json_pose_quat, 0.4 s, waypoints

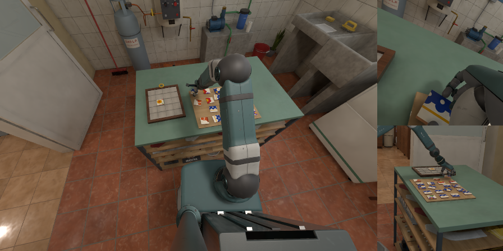R 698 119 32, 4 24 -97, 99 -16 0, 29, tips 16 17 108, 16 77 108, 6 44 68. Base. Camera 6 171 723, 50 -1 -87, -2 -100 0
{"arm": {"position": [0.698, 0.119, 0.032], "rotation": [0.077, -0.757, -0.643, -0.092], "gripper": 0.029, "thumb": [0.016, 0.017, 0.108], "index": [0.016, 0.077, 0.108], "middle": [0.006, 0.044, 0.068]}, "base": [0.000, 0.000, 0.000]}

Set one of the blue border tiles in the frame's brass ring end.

{"arm": {"position": [0.718, 0.206, 0.042], "rotation": [0.082, -0.713, -0.691, -0.085], "gripper": 0.014, "thumb": [0.017, 0.031, 0.105], "index": [0.018, 0.063, 0.104], "middle": [0.006, 0.044, 0.066]}}
